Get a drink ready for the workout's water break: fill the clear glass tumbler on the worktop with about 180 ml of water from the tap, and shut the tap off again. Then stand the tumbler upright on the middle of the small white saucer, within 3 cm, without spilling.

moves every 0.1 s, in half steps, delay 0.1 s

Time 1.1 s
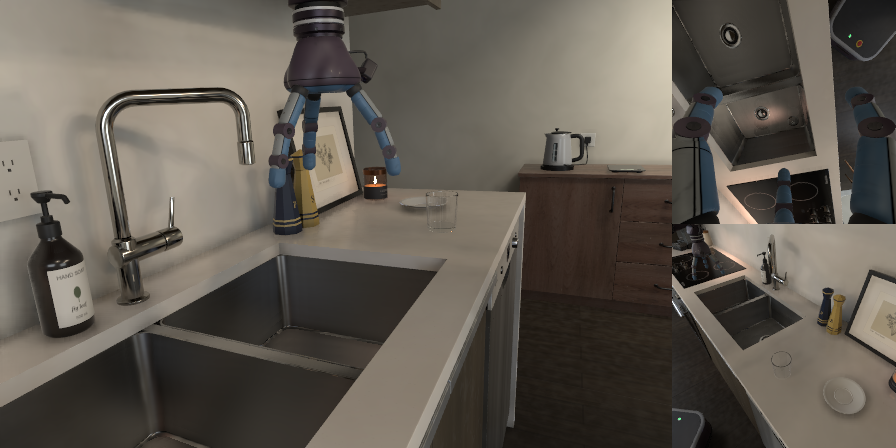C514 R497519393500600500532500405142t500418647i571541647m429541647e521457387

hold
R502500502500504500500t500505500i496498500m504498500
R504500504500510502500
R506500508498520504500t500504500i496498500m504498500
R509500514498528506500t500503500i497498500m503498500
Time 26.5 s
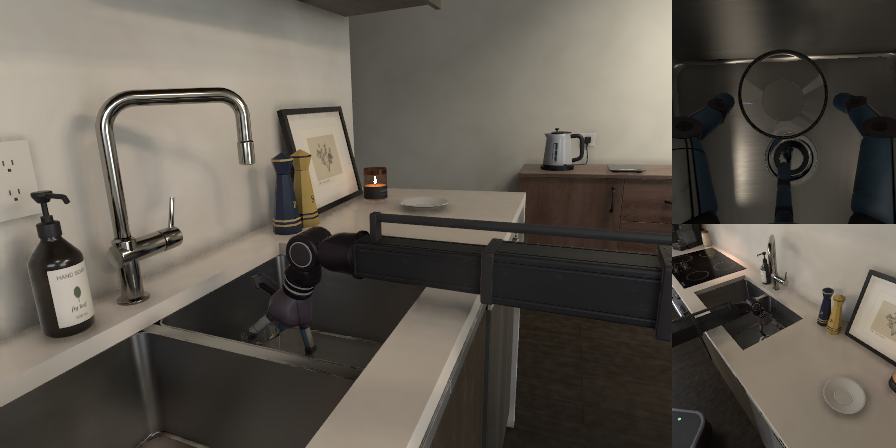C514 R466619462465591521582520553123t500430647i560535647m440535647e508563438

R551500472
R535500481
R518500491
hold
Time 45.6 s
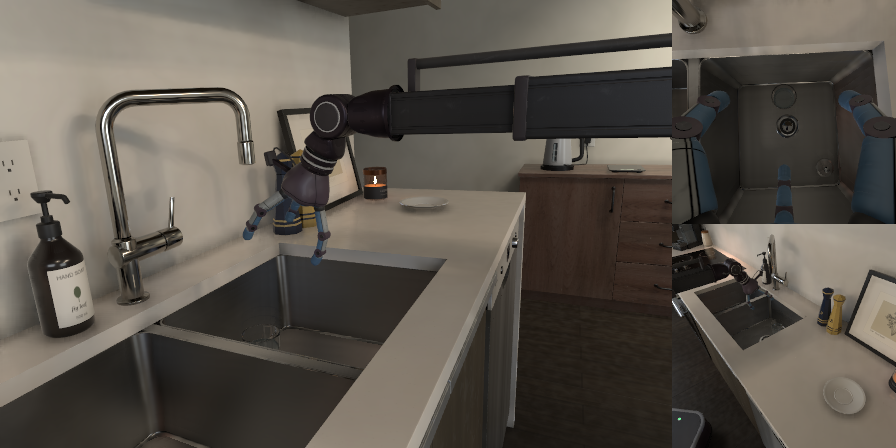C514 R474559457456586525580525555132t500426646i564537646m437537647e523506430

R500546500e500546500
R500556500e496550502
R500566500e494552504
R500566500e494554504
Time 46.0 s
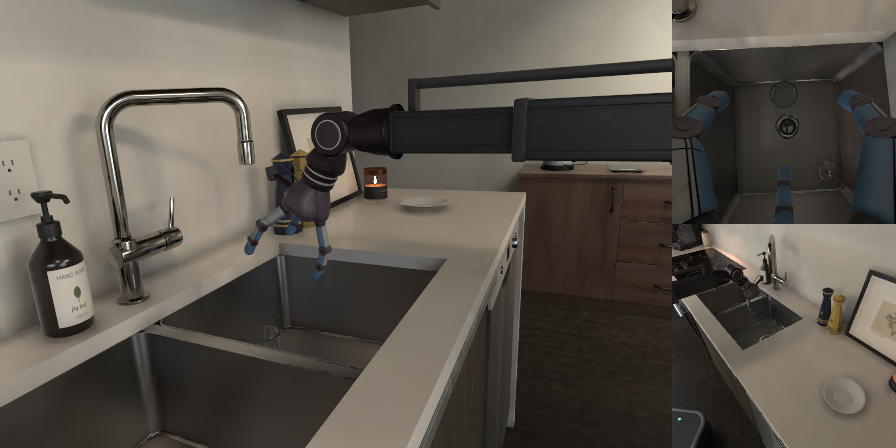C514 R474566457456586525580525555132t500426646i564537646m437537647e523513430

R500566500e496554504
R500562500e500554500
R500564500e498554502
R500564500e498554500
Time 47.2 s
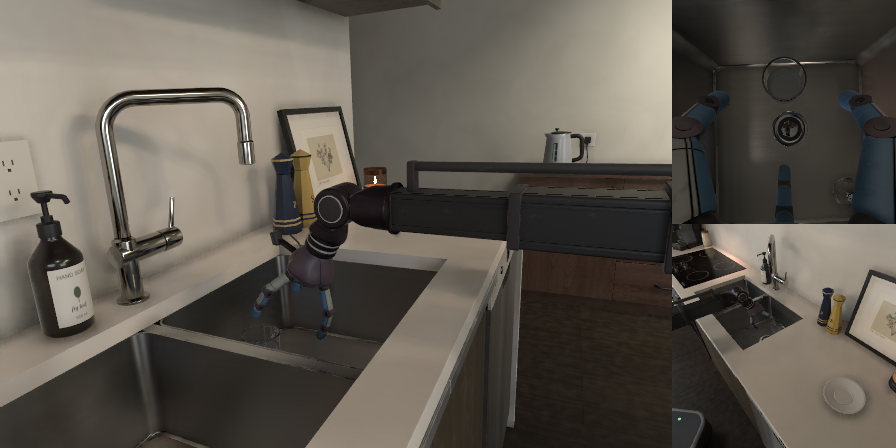C514 R474598457458587524580524554132t500426646i564537646m437537647e522545430

R500562500e500554502
R500562500e500554502
R500562500e500554502
R500562500e500554500
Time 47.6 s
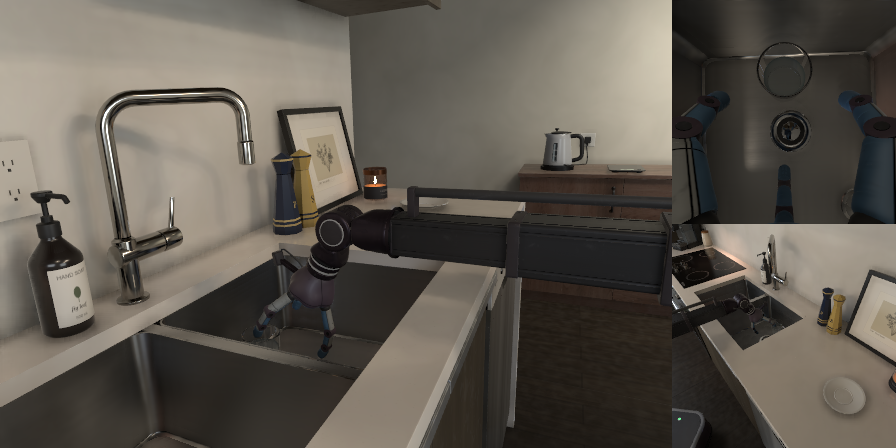C514 R474606457458587524580524554132t500426646i564537646m437537647e522553430

R500558500e502554500
R500550500e506554496
R500538500e506542498
R500524500e504524498
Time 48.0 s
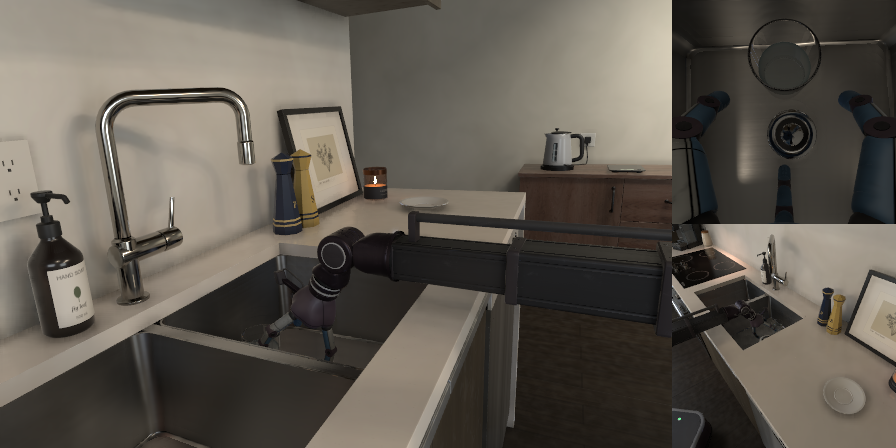C514 R474616457457587524580525554132t500426646i564537646m437537647e522563430

R500508500
hold
hold
R486500507t500504500i496498500m503498500
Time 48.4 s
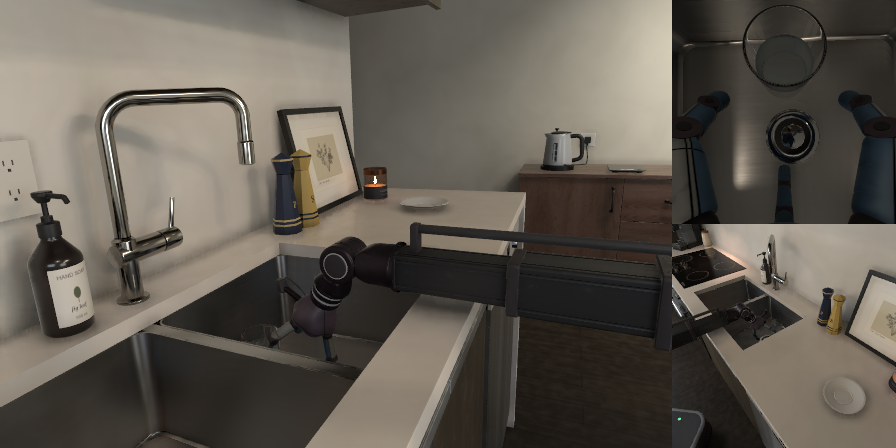C514 R474619457456586525580525555132t500426646i564537646m437537647e523566430

R469500517t500505500i495497500m504497500
R449500530i495497500m504497500
R435500538t500503500i495497500m504497500
R435500538i495497500m504498500
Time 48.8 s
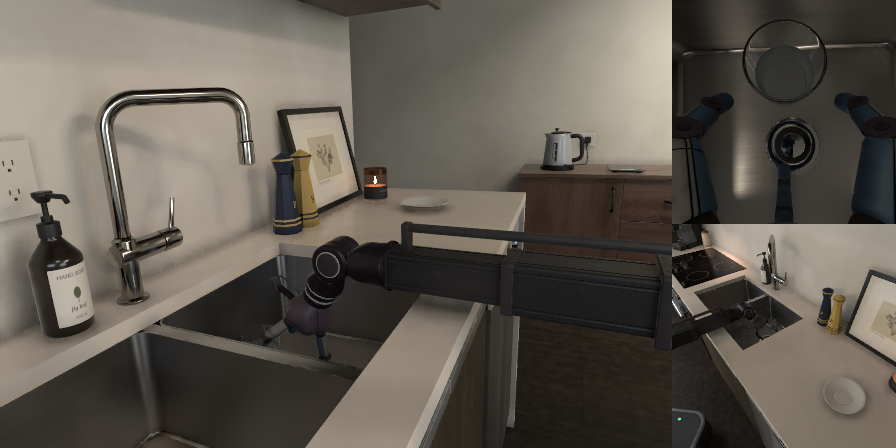C514 R469619459456586525580525555122t500431646i560534646m440535647e518566432

R441500534t500502500i495497500m504498500
R455498524t500503500i495497500m504498500
R467498519t500504500i495497500m504497500
R482500509t500504500i495497500m504497500
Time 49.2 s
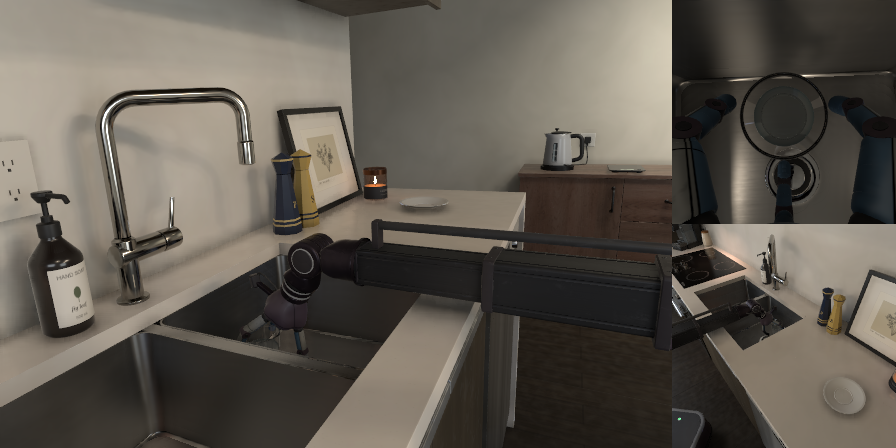C514 R458619466456586525580525555111t500435646i553531646m445532647e506566439

Rt500504500i495497500m504497500
Rt500504500i495497500m504498500
R500498500t500504500i495497500m504498500
Rt500504500i495497500m504498500
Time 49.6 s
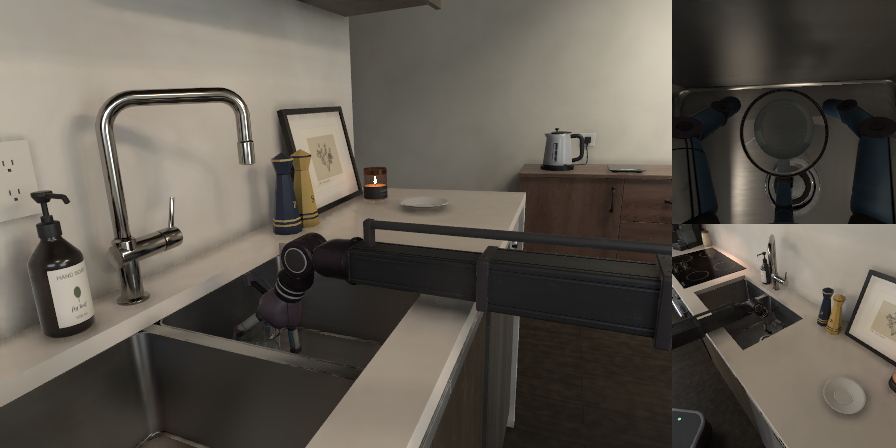C514 R456619467456586525580525555101t500439646i548528646m450529647e505566440

Rt500504500i495497500m504498500
R500500500t500504500i495497500m504498500
Rt500504500i495497500m504498500
Rt500504500i496498500m504497500
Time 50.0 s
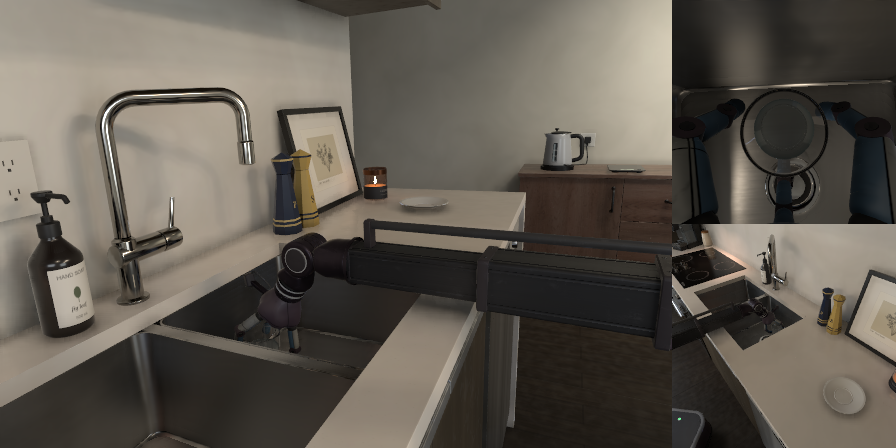C514 R456619467456586525580525555088t500445646i542524646m455526647e505566440

Rt500504500i500500501m504497500
Rt500505500i501500500m504497500
Rt500505500m501500500
Rt500505500
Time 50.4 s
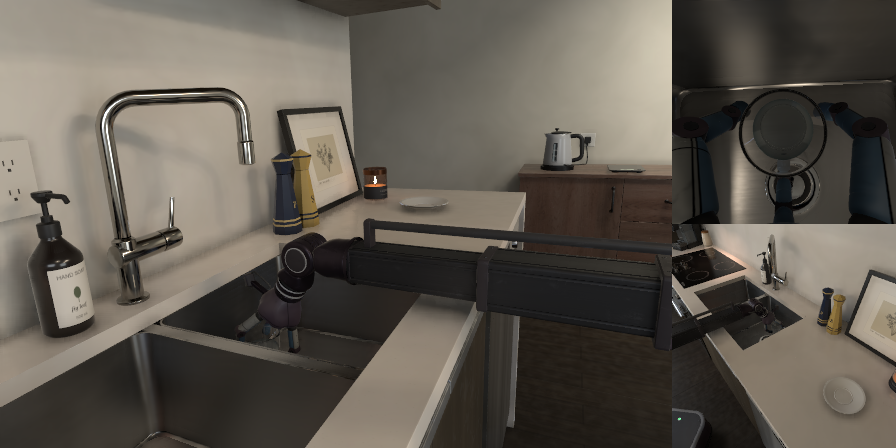C514 R456619467456586525580525555083t500449646i541524647m457524647e505566440

Rt500505500m499501500
Ri493497499m507496499
Rt500513498i481490496m519489496
Rt500521495i471484491m530482491
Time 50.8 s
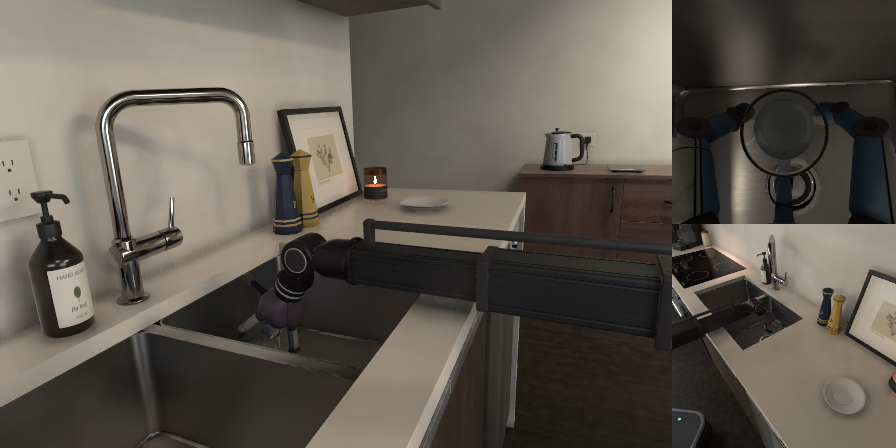C514 R456619467456586525580525555080t500453646i541524646m458525647e505566439

Rt500523494i470483490m531482490
hold
Rt500522495
hold
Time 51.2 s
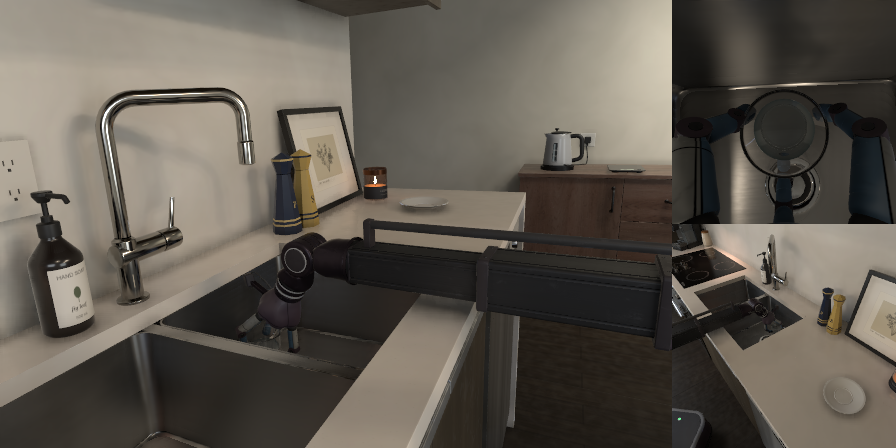C514 R456619467456587525580525555075t500455646i539523646m460523646e505566440

R500498500
R500490500e502490500
R500476500e502478500
R500466500e502468500
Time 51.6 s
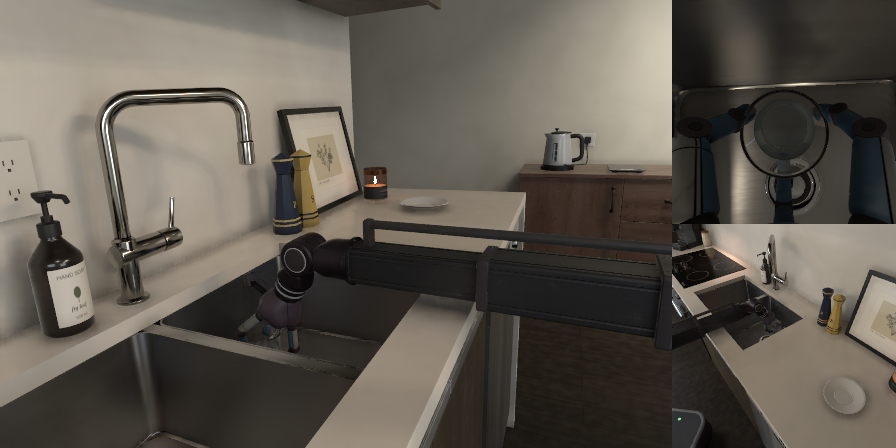C514 R456619467457587525580525554074t500456646i539524646m460522646e505565440

R500468500i472481490m529485491e502470500
hold
R500492500
Ri472480490m529487491
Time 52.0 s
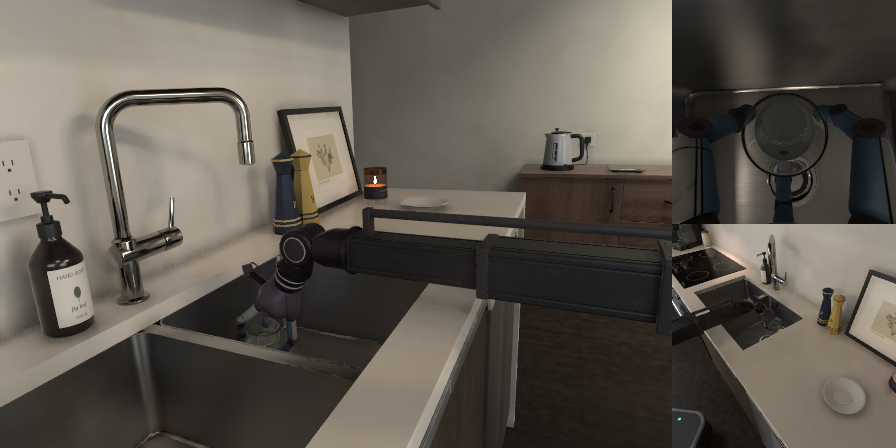C514 R456614467456587525580525555073t500456646i538524646m461521646e505561440

hold
hold
R516496491
R533496481
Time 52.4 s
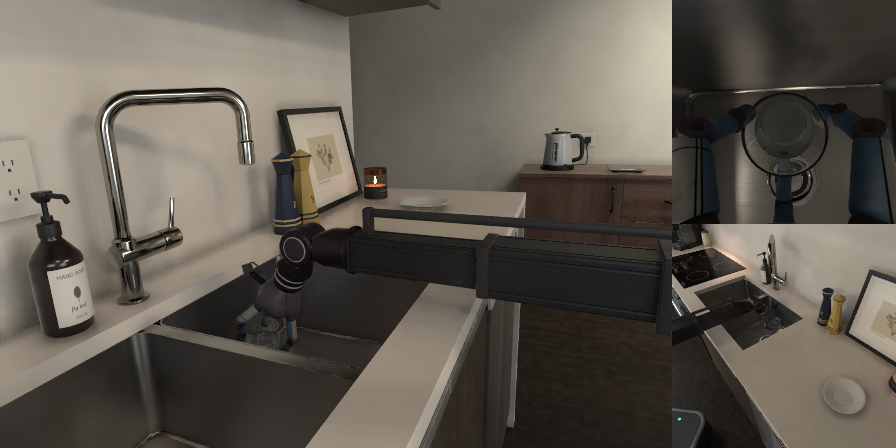C514 R456614467456586525580525555073t500456646i539523646m462522646e505561439

R557496468
R571498461
R574500459
R565500464
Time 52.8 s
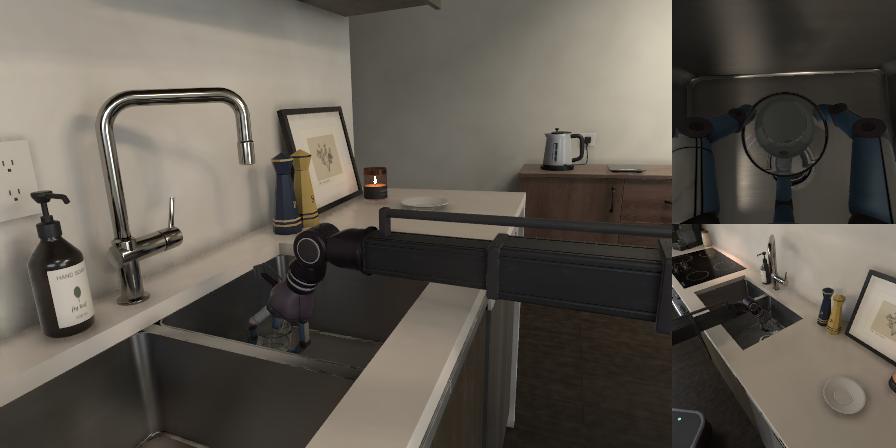C514 R466614461456586525580525555073t500456646i539523646m462522646e517561433

R549500472i472479490m529487491
R535500479
R520500489
R510500494
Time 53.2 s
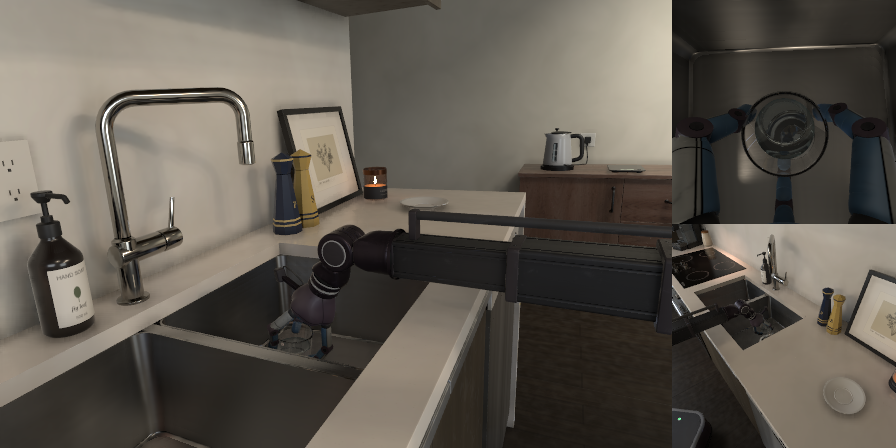C514 R474614457456586525580525555073t500456646i539523646m463522646e523561429

hold
hold
hold
hold
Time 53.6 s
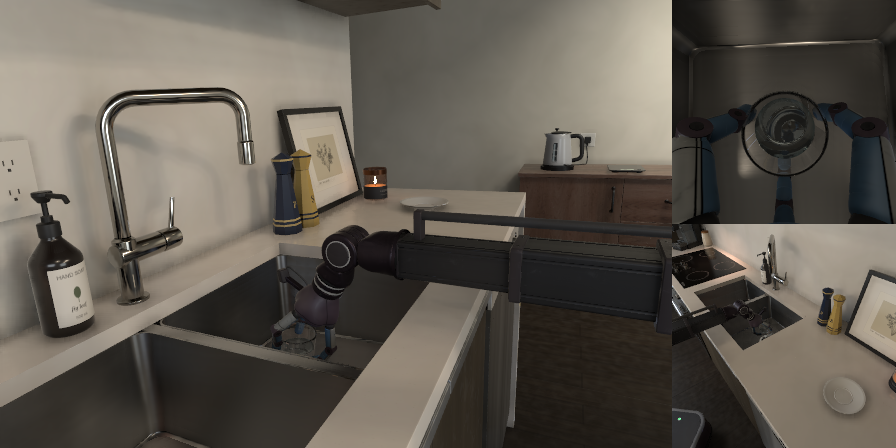C514 R475614456456587525580525555073t500456646i540523646m463522646e524561429

hold
hold
hold
R500498500
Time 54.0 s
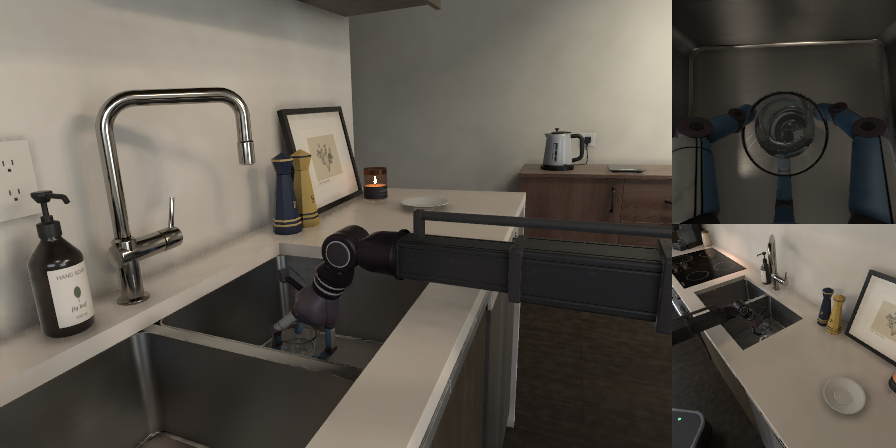C514 R475614456456587525580525554073t500456646i540523646m463522646e524561429

R500490500e502494500
R500480500e502482500
R502466500e502470500
R502456498e502458500
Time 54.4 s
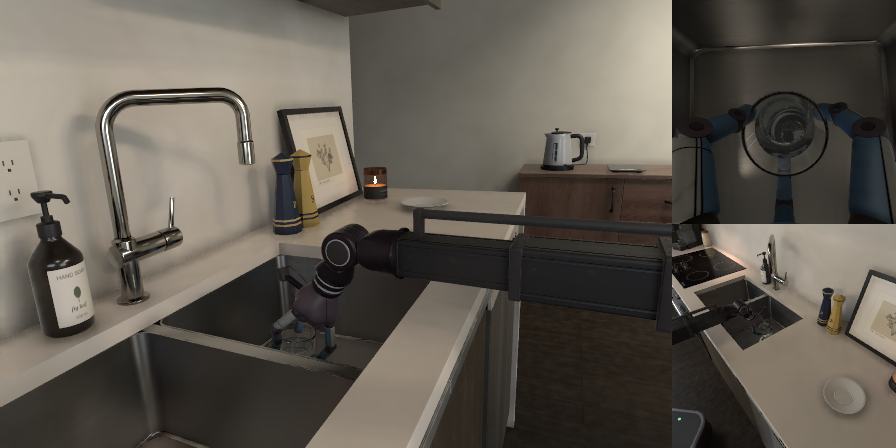C514 R475612456456586525580525555073t500456646i540523646m463522646e524558429

R502446498e502452498
R500436498e506448496
R500430500e508446496
R500432500e506446496
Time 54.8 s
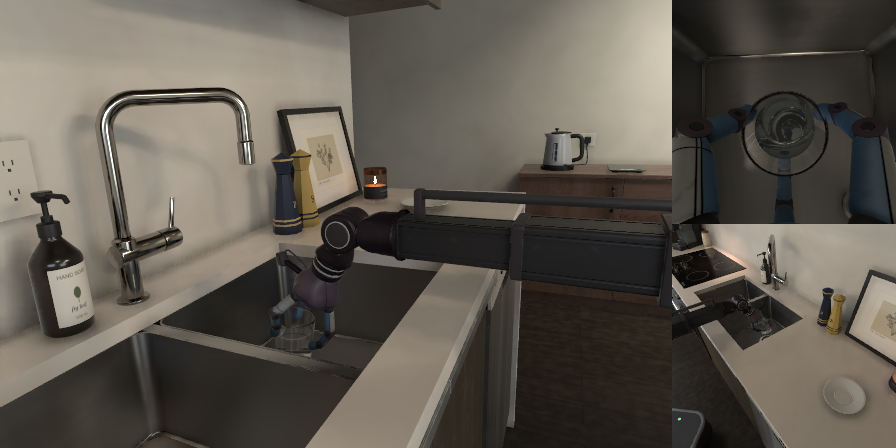C514 R475604456456586525580525555073t500456646i540523646m463522646e524551429

R502432500e504446498
R502434500e502446500
R502436500e502446500
R500436500e500446500
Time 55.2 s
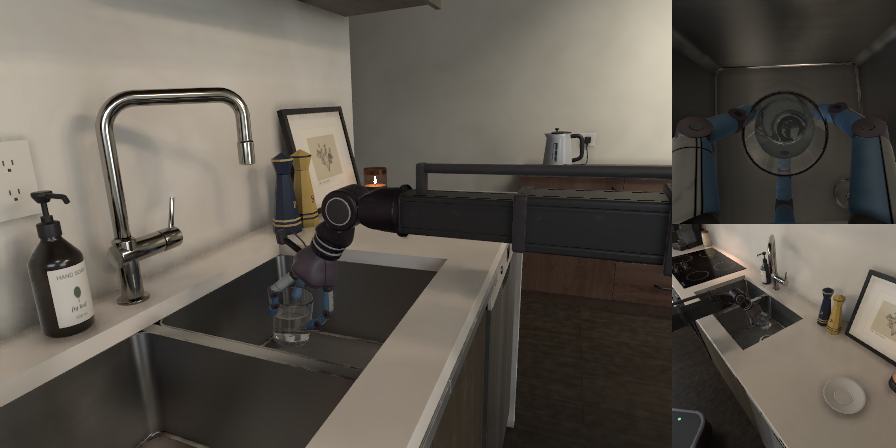C514 R475593456455585526580526555073t500456646i540523646m463522646e525541428

R500436498e500446500
R500436498e500446500
R502434498e502446498
R502434500e502446500
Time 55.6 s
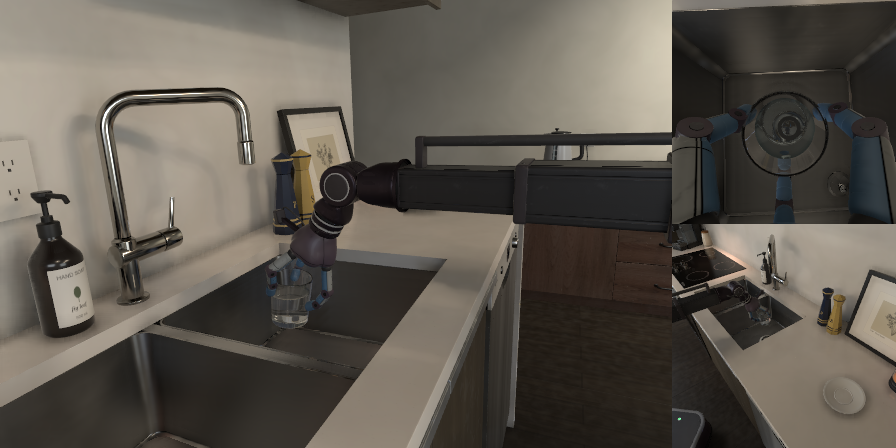C514 R475584456455585526580526555073t500456646i540523646m463522646e525531428

R500436500e502446500
R500434500e500446500
R500438500e500446500
R502434498e502446498
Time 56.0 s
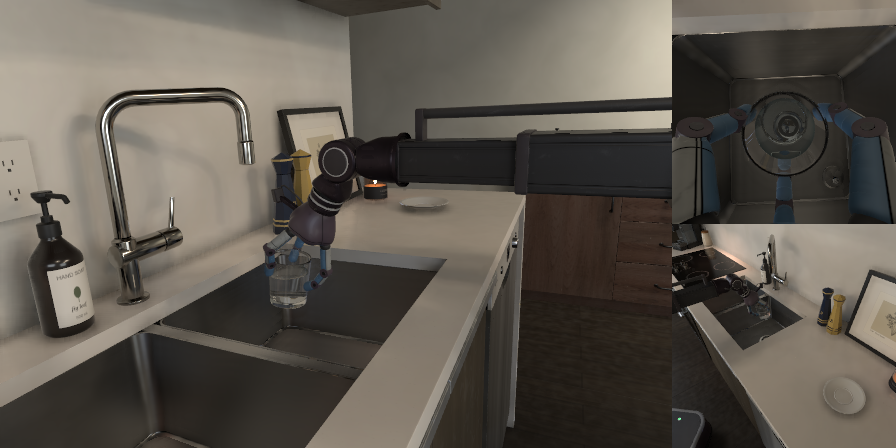C514 R475573456455585526580526555073t500456646i540523646m463522646e525521428

R502436500e500446500
R502436500i472479490m527487491e502446500
R500436500e500446500
R500440498e500446500
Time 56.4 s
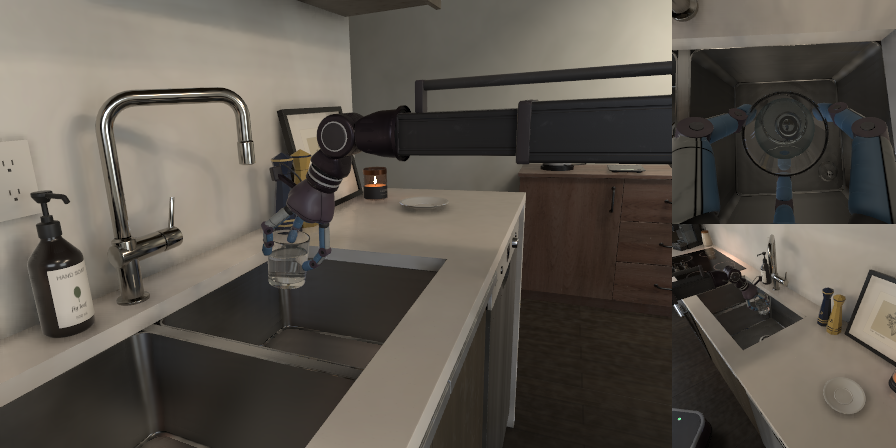C514 R475564456455585526580526555073t500456646i540523646m463522646e525511428

R500446498e496446502
R502458498e496456504
R502472500e496472504
hold
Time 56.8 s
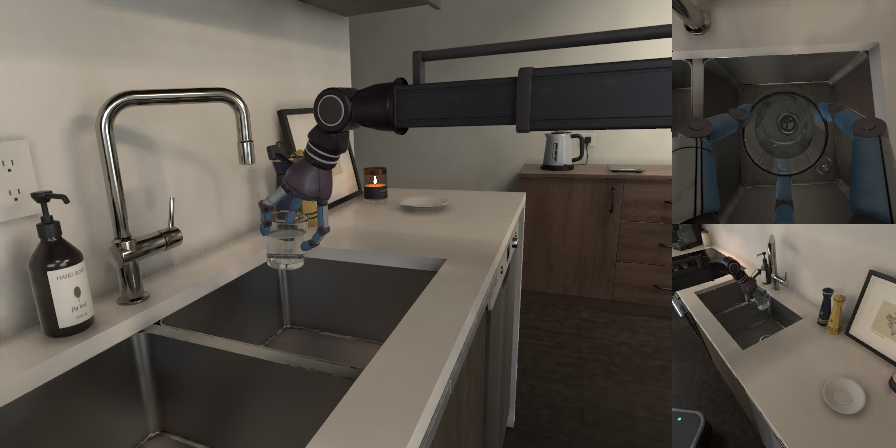C514 R475554456456586525580525555073t500456646i540522646m463522646e524501429

R500496500
hold
hold
hold
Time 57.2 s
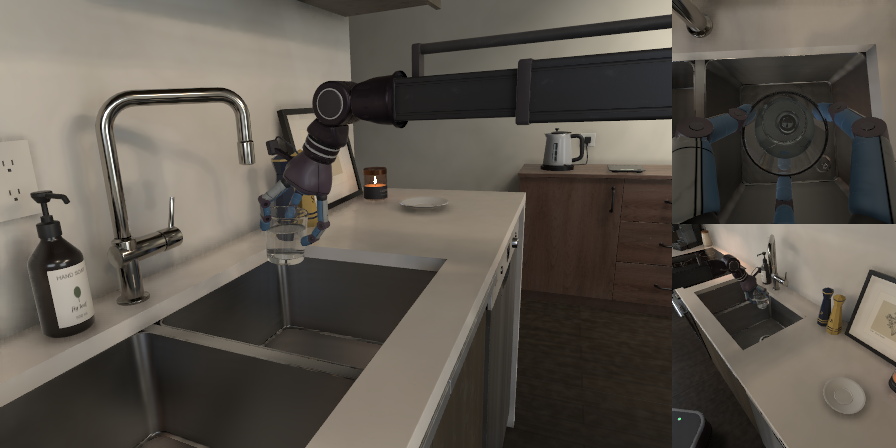C514 R475553456456586525580525555073t500456646i540522646m463522646e524500429

R508498508
R513498520500502500500i471480490m526487492
R523498537500506500500
R530500549500508500500
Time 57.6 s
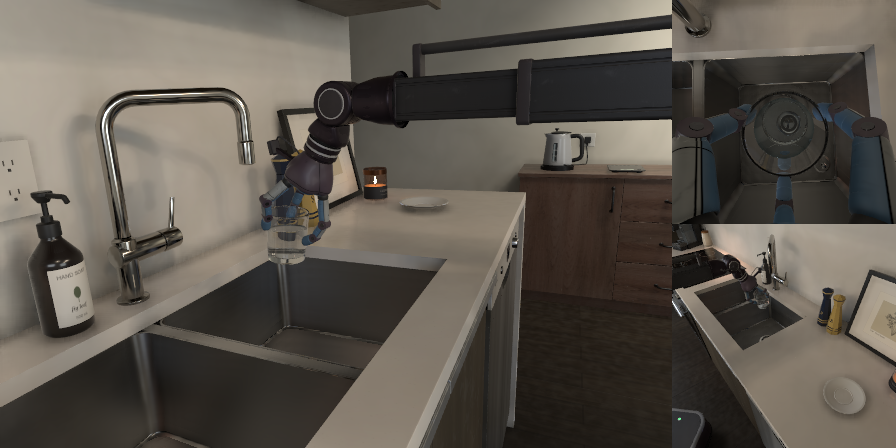C514 R476553458456586525580525554073t500456646i540522646m463522646e525500430

R540500563500508500500
R547500578498510498500
R557500592498512498500
R562500604500514498500
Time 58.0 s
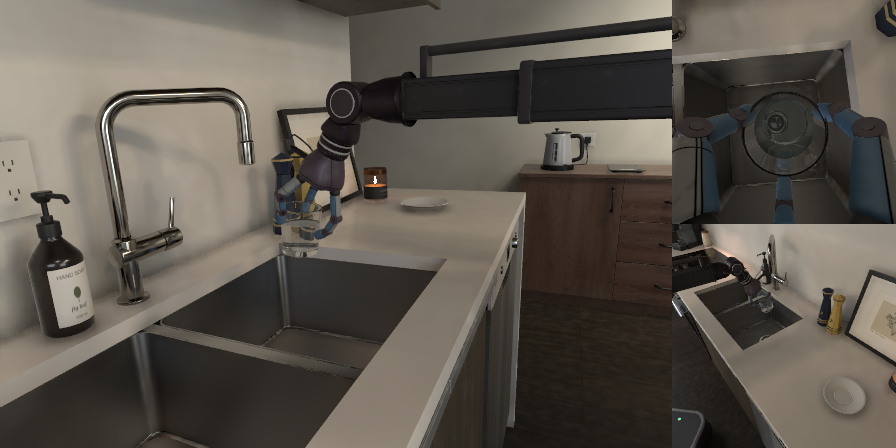C514 R483553468458587527583525550073t500456646i540522646m463522646e529500438

R568500609500516500500
R568500613500516500500
R570500611500516500500
R570500613500516498500
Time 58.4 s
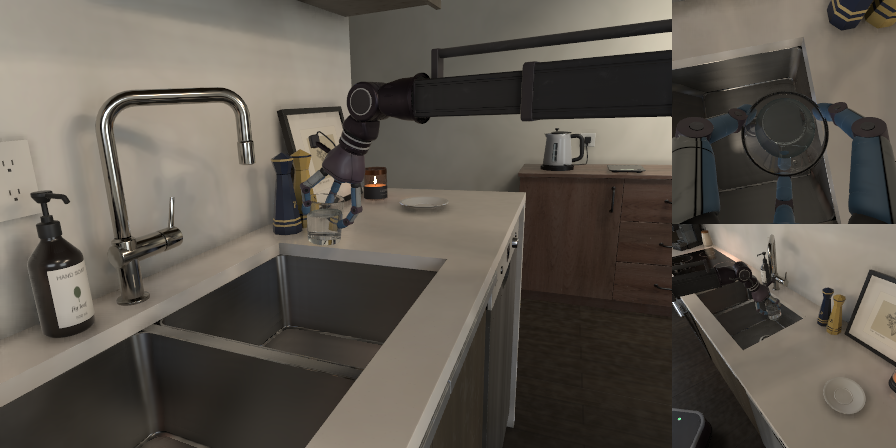C514 R496553490461587530588525541073t500456646i540522646m463522646e540499458

R570500611500516498500
R570500611500516498500
R570500611500516500500
R570500611500516500500t501521495m525488493
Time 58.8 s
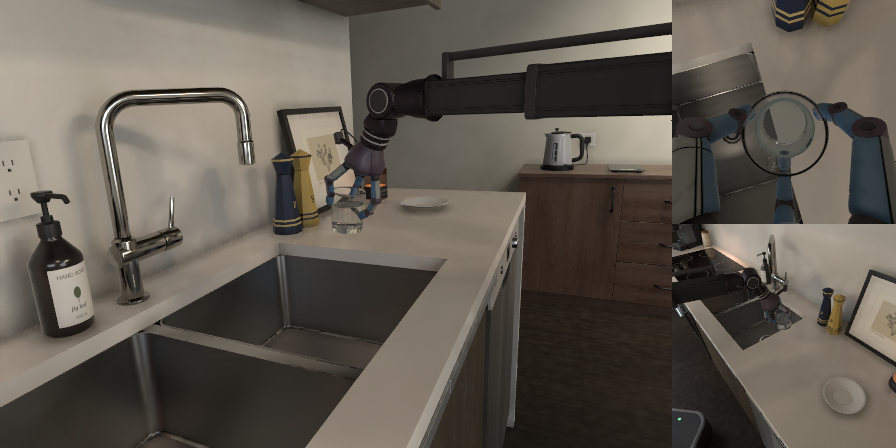C514 R507554508465588533591524533073t500456646i540522646m463522646e546499470

R570500611500514500500
R570500611500514498500
R572500609500516498500
R572500609500516498500
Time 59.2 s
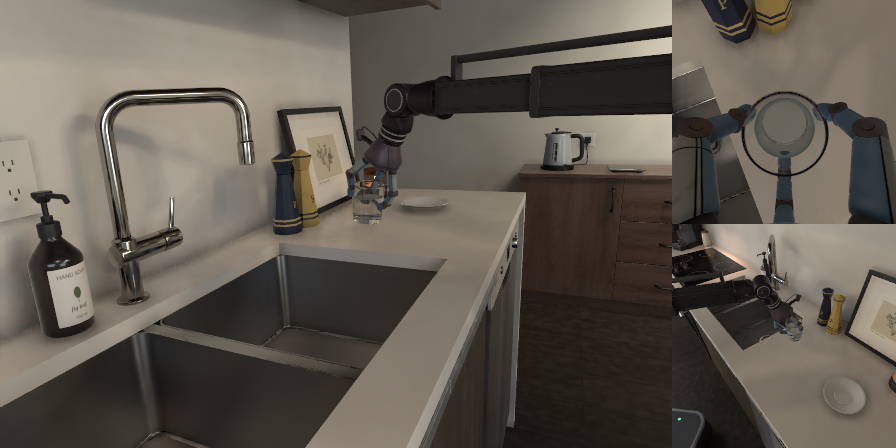C514 R519554528468588535594524524073t500456646i540523646m463522646e555499487

R572500609500516500500
R572500609500516498500
R572500609500516498500
R572500609500516498500
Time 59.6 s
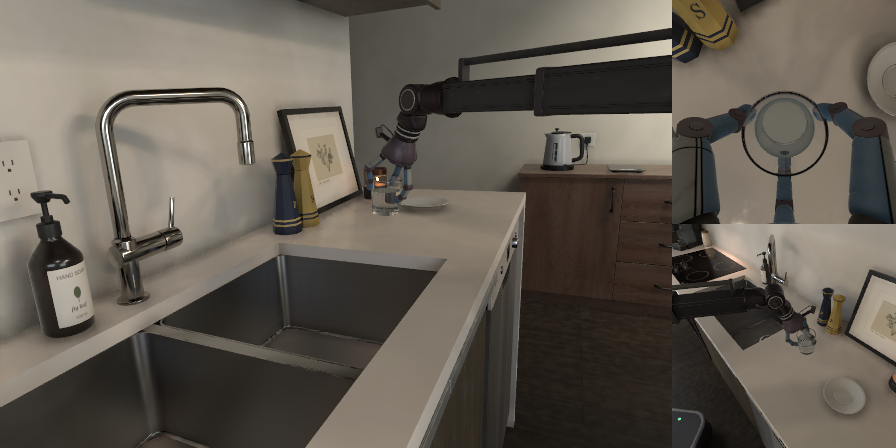C514 R532554548473588538596524515073t500456646i540523646m463522646e563499504

R572500609500516500500
R574500609500516500500
R574500609500516500500
R572500607500516498500
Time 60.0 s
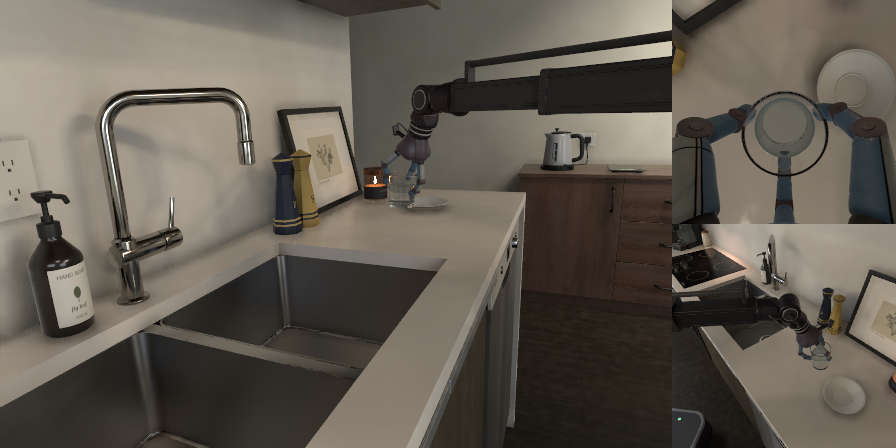C514 R545554568477589540597523505073t500456646i540523646m463522646e572499522

R566500598500514498500
R561500586500512498500
R549500572502510500500
R544498560502510500500t501522495i470480489m524488493
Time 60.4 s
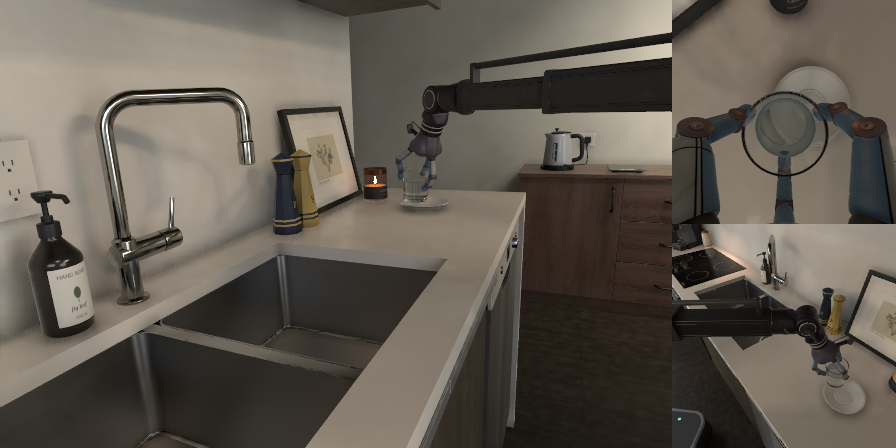C514 R559555588482589541597522495073t500456646i540523646m463522646e581500542

R532498545
R525498533500506500500
R513498516
hold
